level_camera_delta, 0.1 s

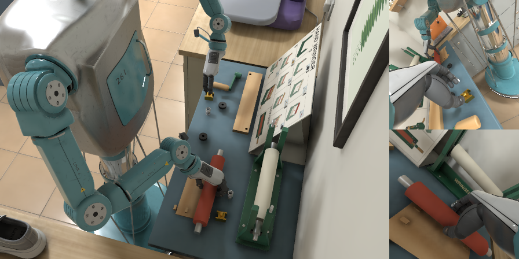R 51 1114 603, -1 100 0, 96 1 -27, 37, tips 15 20 124, 21 72 125, 4 73 125. L 56 1074 1009, 0 100 -3, 19 3 98, 35, tips 15 -22 124, 21 -71 125, 4 -72 125. Base. Camera 1145, 0 80 60, 100 0 0

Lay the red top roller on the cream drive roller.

R500487500500500500485t505544482i499469489m500483495 L500500500t500500500i500500500m500500499
